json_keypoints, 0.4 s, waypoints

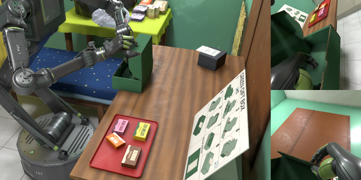R 539 -65 1015, 80 52 -29, 34 0 94, 0, tips 15 39 123, 24 52 124, 6 54 123, -10 43 56, -22 41 51. L 515 1 817, 12 7 -99, -63 78 -3, 51, tips 13 -16 123, 22 -81 125, 6 -81 125, -10 -41 65, -21 -40 59. Base. Camera 872 -1246 1615, -22 79 -57, 96 28 2
{"right": {"points": [443.0, -127.5, 1050.6, 535.9, -65.4, 1005.8, 542.8, -65.3, 1024.6], "thumb": [14.8, 39.2, 122.7], "index": [24.5, 52.4, 124.0], "middle": [6.3, 54.3, 122.7], "ring": [-9.8, 42.9, 56.1], "little": [-21.9, 41.4, 51.2]}, "left": {"points": [500.5, -6.8, 936.2, 492.9, 28.5, 816.5, 537.4, -26.2, 818.3], "thumb": [13.3, -15.7, 123.2], "index": [22.2, -81.4, 125.0], "middle": [6.4, -81.4, 125.1], "ring": [-9.9, -40.8, 64.8], "little": [-20.9, -39.6, 58.5]}, "base": [0.0, 0.0, 0.000]}

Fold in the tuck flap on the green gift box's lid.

{"right": {"points": [435.6, -123.1, 1040.1, 521.9, -60.5, 980.7, 538.6, -60.2, 1021.8], "thumb": [16.2, 27.2, 123.3], "index": [25.8, 69.8, 124.9], "middle": [6.9, 68.1, 124.6], "ring": [-9.8, 40.9, 60.1], "little": [-21.9, 40.4, 55.2]}, "left": {"points": [498.4, -2.4, 913.7, 488.0, 36.0, 794.7, 534.5, -21.1, 795.0], "thumb": [15.3, -12.8, 124.2], "index": [24.1, -80.7, 125.0], "middle": [6.4, -81.5, 125.1], "ring": [-10.0, -40.8, 64.0], "little": [-20.6, -39.6, 58.6]}, "base": [0.1, 0.0, 0.000]}
